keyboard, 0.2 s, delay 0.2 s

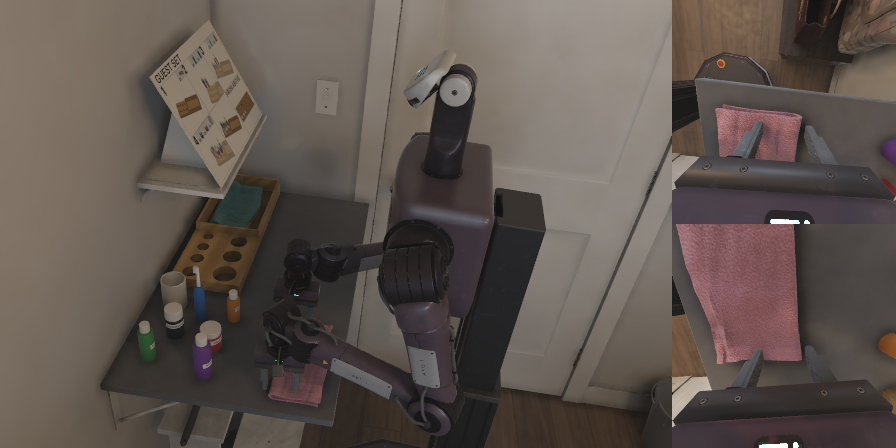R -23 1130 1175, 0 100 0, -99 0 11, 59. L -46 1131 959, 0 100 0, -99 0 10, 59. Base. Camera 1160, 4 57 82, 100 -7 0

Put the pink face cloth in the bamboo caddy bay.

R> f2 L> f2
